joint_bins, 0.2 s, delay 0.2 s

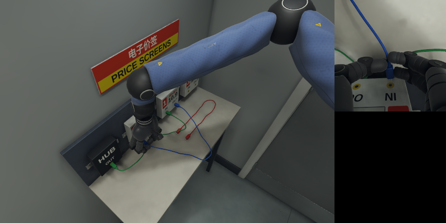R joints 106 34 -116 101 -69 7 68, 792 -183 889, 5 1 -100, 2 100 1, 4, tips 0 -17 159, 15 5 160, -15 16 161. Torso joints 660. Camera 428 76 1597, 46 -48 -75, -73 -68 0

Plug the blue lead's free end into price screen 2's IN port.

128 127 128 126 128 128 128 0 128 128 128 128 128 128 128 128 128 128
